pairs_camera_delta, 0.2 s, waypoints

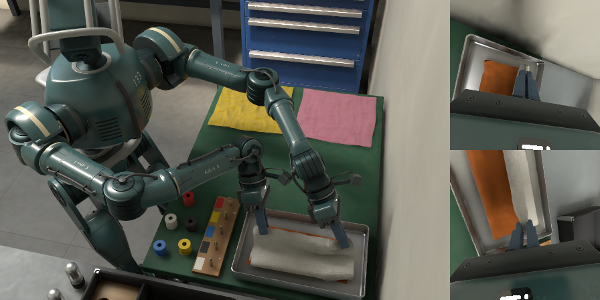R 96 194 1202, 21 94 27, -24 32 -92, 8. L 284 219 1156, 44 88 19, -26 32 -91, 2. Base. Camera 1076, -6 -71 -70

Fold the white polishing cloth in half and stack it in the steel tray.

R: position x=+4 y=-1 z=+17 rotation rx=+0.1 ry=+0.0 rz=-0.1 grip=-4 | L: position x=+4 y=+0 z=+17 rotation rx=+0.0 ry=-0.1 rz=+0.0 grip=-2 | base forward=+0 left=+0 turn_left=+0.0
